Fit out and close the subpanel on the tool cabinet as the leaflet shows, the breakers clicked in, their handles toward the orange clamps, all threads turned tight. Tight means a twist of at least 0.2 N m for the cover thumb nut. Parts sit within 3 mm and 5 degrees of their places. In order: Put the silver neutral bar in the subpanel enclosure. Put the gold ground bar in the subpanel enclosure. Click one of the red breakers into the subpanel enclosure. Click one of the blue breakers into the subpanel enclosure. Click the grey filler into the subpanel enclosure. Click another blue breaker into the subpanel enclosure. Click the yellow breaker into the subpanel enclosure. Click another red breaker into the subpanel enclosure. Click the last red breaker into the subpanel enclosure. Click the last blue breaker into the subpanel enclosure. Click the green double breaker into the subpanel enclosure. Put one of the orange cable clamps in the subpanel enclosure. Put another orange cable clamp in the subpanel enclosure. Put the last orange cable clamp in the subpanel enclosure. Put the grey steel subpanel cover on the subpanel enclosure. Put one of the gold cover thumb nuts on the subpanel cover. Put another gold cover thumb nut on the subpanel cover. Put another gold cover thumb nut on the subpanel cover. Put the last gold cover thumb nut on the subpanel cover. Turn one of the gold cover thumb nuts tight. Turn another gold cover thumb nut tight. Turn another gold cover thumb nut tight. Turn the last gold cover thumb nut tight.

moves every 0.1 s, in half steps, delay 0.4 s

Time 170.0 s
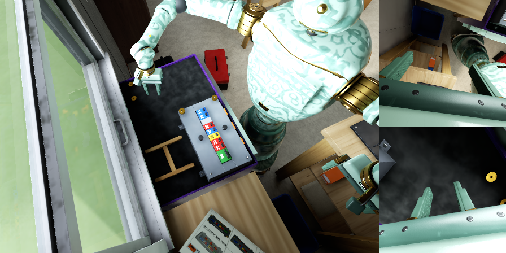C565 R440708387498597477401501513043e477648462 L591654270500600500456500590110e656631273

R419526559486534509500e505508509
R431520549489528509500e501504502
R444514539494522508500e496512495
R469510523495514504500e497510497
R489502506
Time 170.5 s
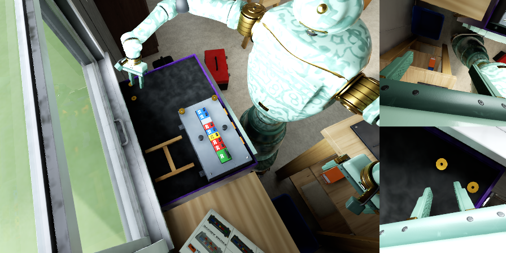C565 R416715405484593467411501545043e480654469 L591654270500600500456500590110e656631273

hold
hold
R502500499
hold
hold
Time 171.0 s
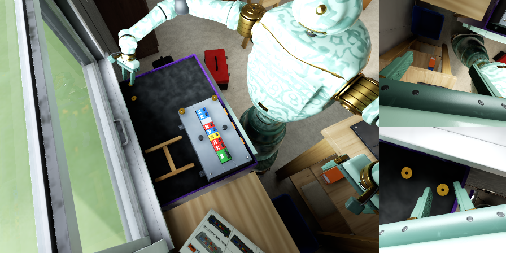C565 R404719414474590465420501560043e480656469 L591654270500600500456500590110e656631273

R502500499
hold
hold
hold
R504510499
R507520496
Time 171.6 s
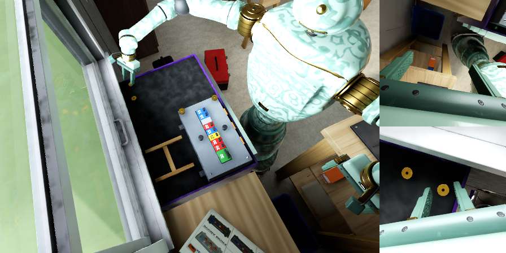C565 R404719413474590465420500560043e480656469 L591654271500600500456500590110e656631273

R507530496
R504532499
R501526502
R501518502501500502500
R500508500
hold
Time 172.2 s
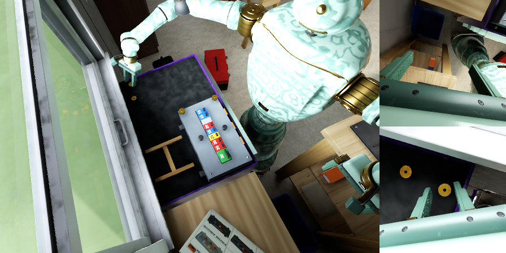C565 R405723413474590465420500560043e480657469 L591654270500600500456500590110e656631273

hold
R500504500500500500460
R500504500500500500460
R498504501500500500474
hold
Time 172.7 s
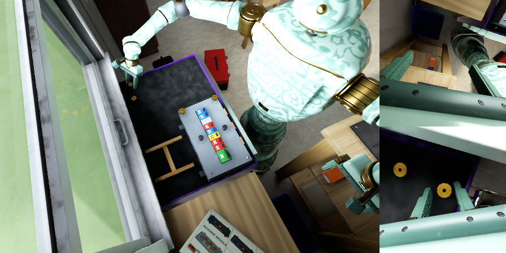C565 R405727413474590465420500560043e479659468 L591654271500600500456500590110e656631273

hold
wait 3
R506470495
R516440482
R540442454
R564466429
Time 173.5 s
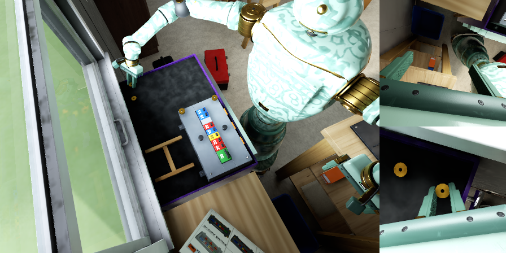C565 R406727413474590465420500560024e479659468 L591654270500600500456500590110e656631273

R575478415
R577482411
R577482411e488484476
R575482412
R576482414
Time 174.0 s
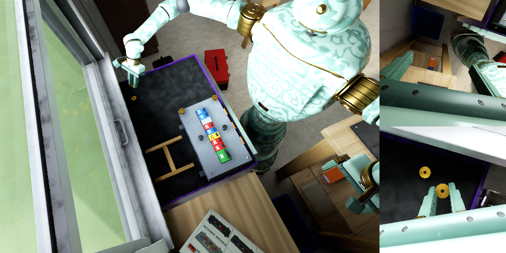C565 R413717404473590465420499560024e481655471 L591654271500600500456500590110e656631273

R576482414500500497500
R575482412
R575482412
R576482414
R576482414e486480423
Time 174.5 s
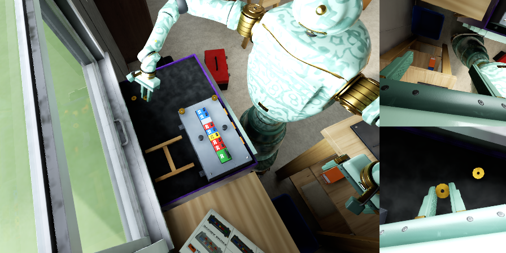C565 R434713380473590465420499560024e478652464 L591654270500600500456500590110e656631273

R576482414
R576482414500498500500
R576482414
R575482415
R575484415
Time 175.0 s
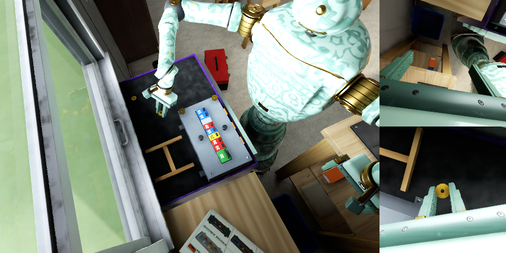C565 R454708357474590465420500560024e473648447 L591654271500600500456500590110e656631273

R576484414
R578488412
R578488412
R576488414
R576488416
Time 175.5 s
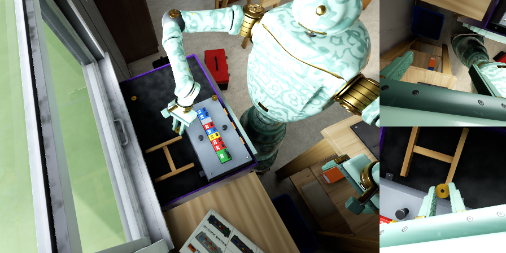C565 R474704334474590465420500560024e474644423 L591654270500600500456500590110e656631273

R573490419
R568492426
R559498436
R546502449
R525504471
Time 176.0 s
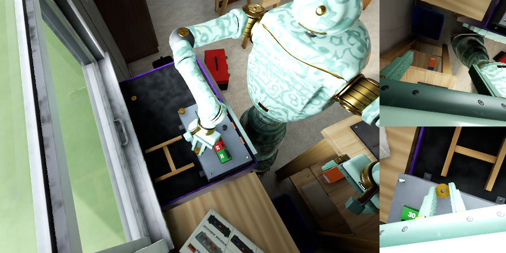C565 R494701310474590466420500560024e483642396 L591654270500600500456500590110e656631273

hold
hold
hold
R500498500
hold
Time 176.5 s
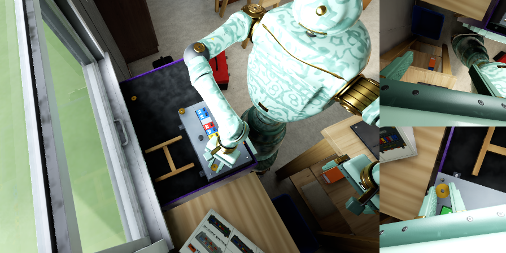C565 R508701295474590466420500560024e495643381 L591655270500600500456500590110e656631273

R497500497
R490504490
R483506486
R483506483498500501500
R489506486
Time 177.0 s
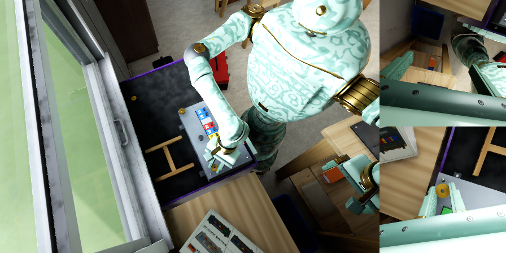C565 R508701295474590465420500560024e495643381 L591655270500600500456500590110e656631273

R495506494
R499506498
R500508500
R500508500
R500506500
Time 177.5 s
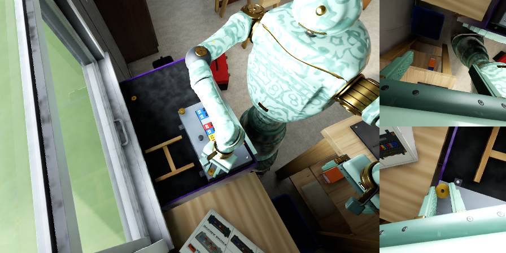C565 R505703291474590465420500560024e497645379 L591655270500600500456500590110e656631273

hold
R500502500
hold
hold
hold
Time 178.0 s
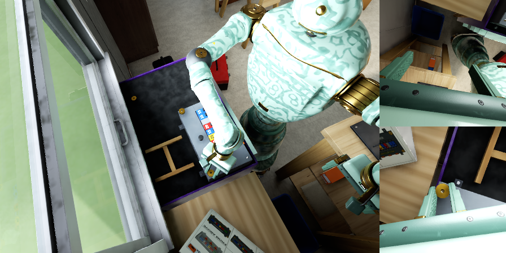C565 R504705291474590465420500560024e497647378 L591654270500600500456500590110e656631273

R500506500
R500514500500500500512
hold
hold
R501500502
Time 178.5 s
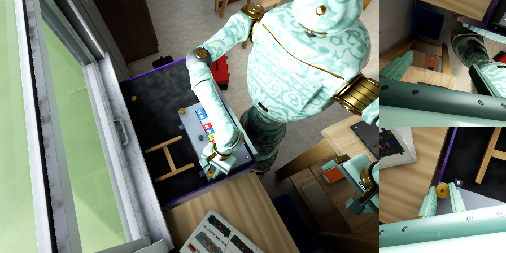C565 R504705291474590465420500560024e497647378 L591654270500600500456500590110e656631273

R501492502
R498460504
R490430513500502500500
R462444542502506499500
R433480573503510497507
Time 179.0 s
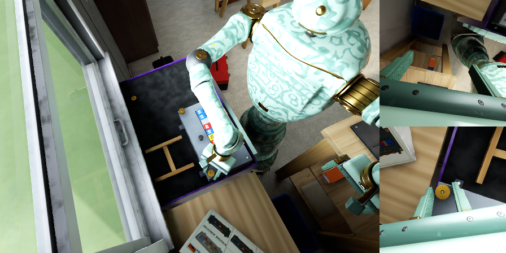C565 R504707291474590465420500560036e497648378 L591654270500600500456500590110e656631273

R418506589505512496500
R415518591505514496500
R415524591505514496500
R416524590505514496500
R416524593505514496500
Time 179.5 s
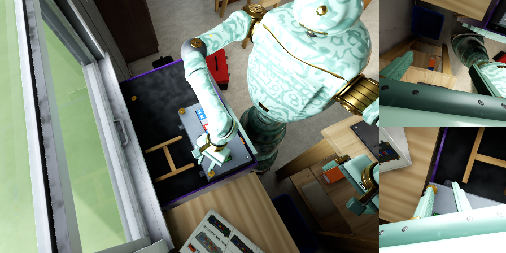C565 R499697296473590466421500562036e491641386 L591655270500600500456500590110e656631273

R416524593505514496500
R415524591505514496500
R416522590505514496500e483504579
R419522590505514496500
R419520590505514496500
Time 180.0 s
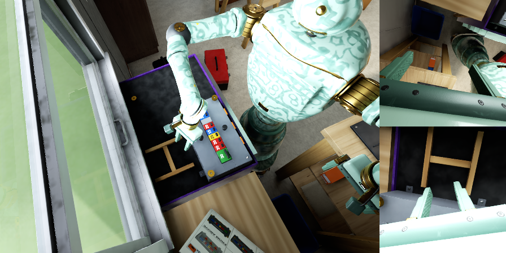C565 R474702323472592473430500572043e478643408 L591654270500600500456500590110e656631273

R417524592505514496500
R416522590503514497500
R418520589502514496500
R418520589502514496500
R417522592503514497500
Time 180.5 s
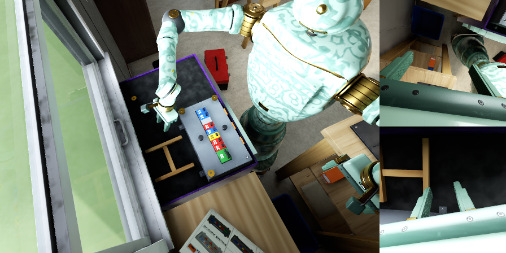C565 R452709347473594480440500580043e473646429 L591654270500600500456500590110e656631273

R419520590503514497500
R422520585502512496500
R426518580502512496500
R435516569503510497500
R451512556502508499500
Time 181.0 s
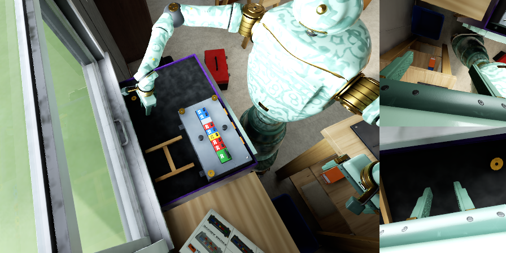C565 R430715371474596485451500587043e473651444 L591654270500600500456500590110e656631273

R471506531
R490502510501502502500
hold
R502498499
hold
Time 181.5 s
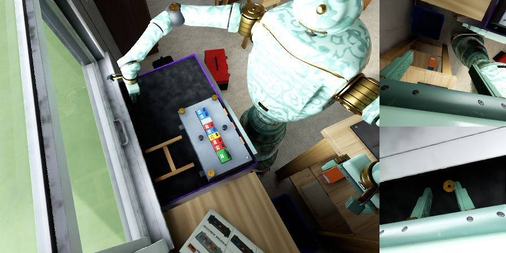C565 R411720390477597489459500591043e473654448 L591654270500600500456500590110e656631273

hold
R506510501
R510520502
R505528503
R501532502
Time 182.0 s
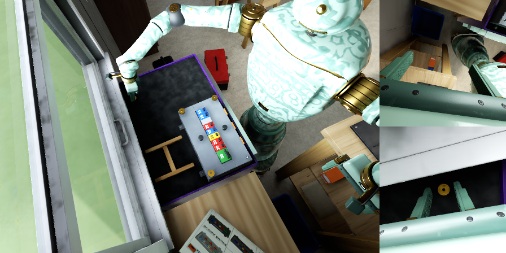C565 R410720391476597490460500592043e473654448 L591654270500600500456500590110e656631273

R501528502
R500518500
R500508500
hold
hold
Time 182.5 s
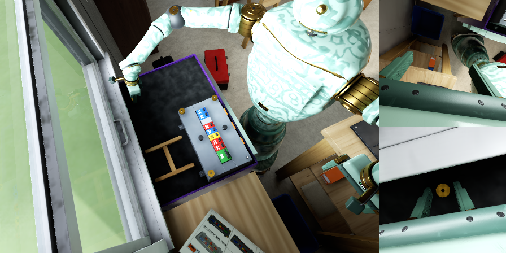C565 R411727392476597490460500592043e473657448 L591654270500600500456500590110e656631273

R502504499499500498460
R502504499499500498460
R502504499500500500460
R502504499502500499490
R500504497500500500490
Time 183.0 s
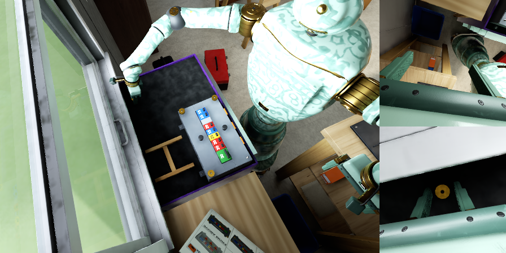C565 R411728392476597490460500592043e473658448 L591654270500600500456500590110e656631273

R500504497500500500490
hold
hold
hold
hold
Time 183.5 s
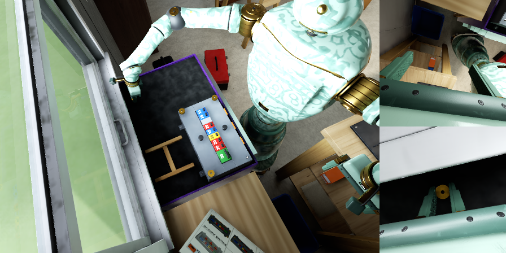C565 R411728392476597490461500592024e473658448 L591655270500600500456500590110e656631273

hold
R509468495
R523436487
R551432468e504458515
R580448452
R595458442
R598462440
R597464438
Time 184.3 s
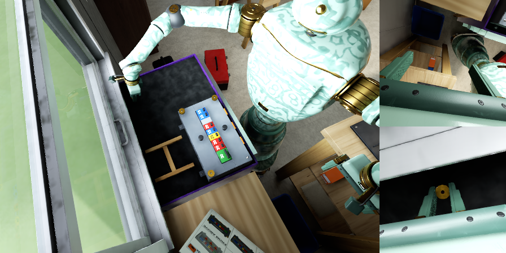C565 R413721390476597490460500592024e473655449 L591654270500600500456500590110e656631273

R597462438
R598462440
R600462438
R598464437
R598466437
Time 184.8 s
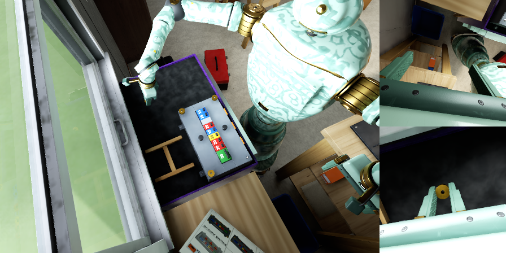C565 R436710376476597490461499592024e474647449 L591654270500600500456500590110e656631273

R601478437e503476435
R601488437e505482428
R601494437e509486426
R601496437
R602496439
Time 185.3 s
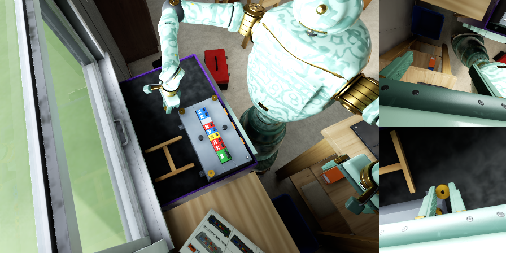C565 R462701360476597490461499592024e473641437 L591654270500600500456500590110e656631273

R602498439
R601500437
R601500437
R601500437
R601500437
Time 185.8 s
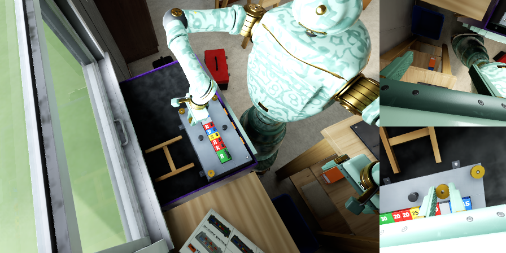C565 R486699345476597490461499592024e477637415 L591654270500600500456500590110e656631273

R601502440
R601502440
R597502441
R589502445
R575506453
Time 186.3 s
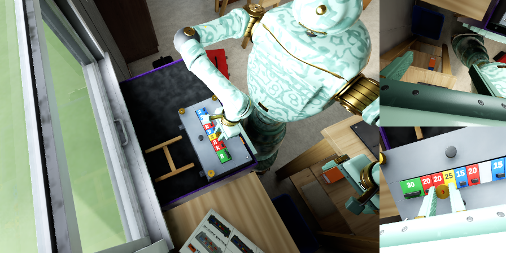C565 R516699326476597491461499592024e489637390 L591654270500600500456500590110e656631273

R560508463
R533506478
hold
hold
R498498501
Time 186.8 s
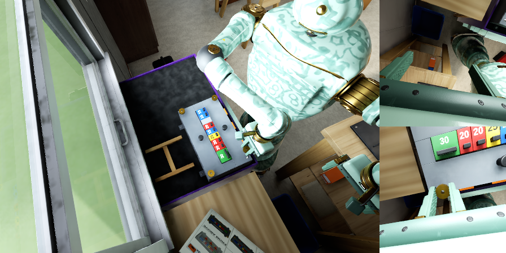C565 R541700311476597491461499592024e508639371 L591655270500600500456500590110e656631273

hold
hold
R498498501
hold
hold
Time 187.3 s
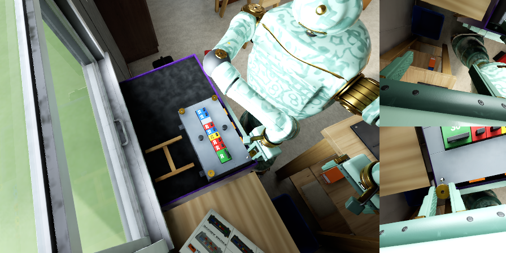C565 R545701308476597490461500592024e512640369 L591654270500600500456500590110e656631273

R501498502
hold
hold
R482504494
R470508489
R478510492
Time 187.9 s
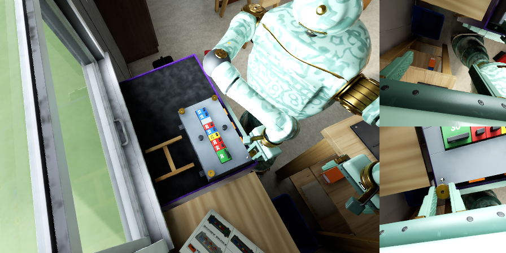C565 R545701308476597490461500592024e512639369 L591654270500600500456500590110e656631273

R493508498
R502508499
R503508500
R501508502
hold
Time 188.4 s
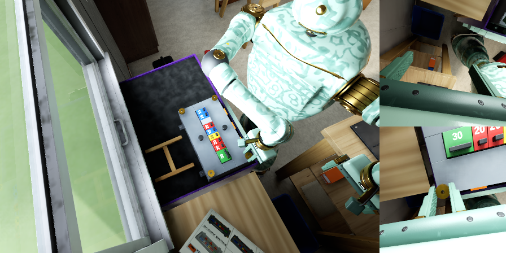C565 R541703307476597490461500592024e511640369 L591655270500600500456500590110e656631273

R500504500
hold
hold
hold
R501506502
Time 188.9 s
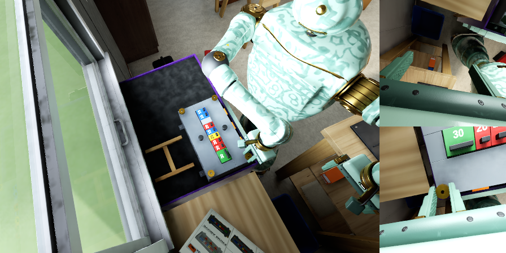C565 R541705307476597490461500592024e511642369 L591655270500600500456500590110e656631273

R501512502500500500512
R500510500
R500504500
hold
R500494503
R500462503500498500500
